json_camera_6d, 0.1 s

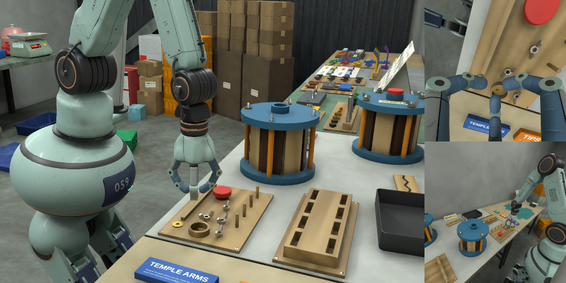R -40 121 986, -1 94 34, 87 18 -46, 25, tips 0 -22 133, 18 10 133, -17 10 133. Base. Camera 516, 0 -94 -33
{"arm": {"position": [-0.040, 0.121, 0.986], "rotation": [0.493, -0.293, 0.819, 0.870, 0.175, -0.461], "gripper": 0.025, "thumb": [0.000, -0.022, 0.133], "index": [0.018, 0.010, 0.133], "middle": [-0.017, 0.010, 0.133]}, "base": [0.000, 0.000, 0.000]}

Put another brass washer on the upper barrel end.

{"arm": {"position": [-0.060, 0.136, 0.979], "rotation": [0.690, -0.241, 0.683, 0.724, 0.243, -0.645], "gripper": 0.033, "thumb": [0.000, -0.025, 0.133], "index": [0.022, 0.012, 0.133], "middle": [-0.022, 0.012, 0.133]}, "base": [0.000, 0.000, 0.000]}
